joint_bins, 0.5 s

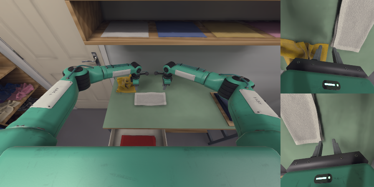R joints 73 30 -91 70 79 -76 -48, 696 -214 894, 0 0 -100, 100 -1 0, 33. L joints 78 10 -102 60 86 -72 -38, 697 34 891, 0 0 -100, -100 0 0, 35. Torso joints 742. Base. Head 0 52. Camera 133 -1 1525, 61 0 -79, 0 -100 0

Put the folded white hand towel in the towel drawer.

124 138 135 143 130 127 198 88 130 138 129 147 132 132 201 89 129 128 128 128 128 128
